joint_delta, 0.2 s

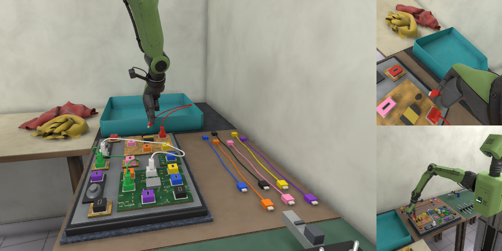R joints -63 101 77 16 95, 342 -571 92, -19 -3 -98, 97 12 -19, 7, tips 16 32 125, 15 62 126, 7 45 63, -10 43 56. Torso joints 771. Base. Camera -525 -491 359, 92 -23 -32, -25 -97 -1

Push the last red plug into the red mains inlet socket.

R501500550396493493t501511497i502490497m500500500r500500500 B500500500
